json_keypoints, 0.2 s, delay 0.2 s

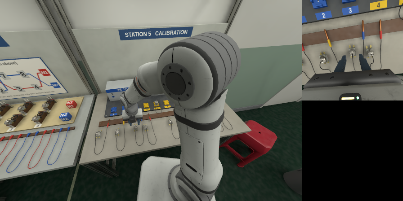R 335 293 66, 0 0 -100, 20 -98 0, 40. Base. Head 5 46. Camera 4 158 637, 69 6 -72, 9 -100 0
{"arm": {"points": [334.6, 293.6, 186.2, 328.7, 322.8, 66.2, 340.9, 264.0, 66.3]}, "base": [0.0, 0.0, 0.000], "head": [0.089, 0.808]}

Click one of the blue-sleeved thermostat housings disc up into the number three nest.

{"arm": {"points": [334.9, 294.1, 179.3, 328.7, 323.5, 59.3, 340.9, 264.8, 59.3]}, "base": [0.0, 0.0, 0.001]}
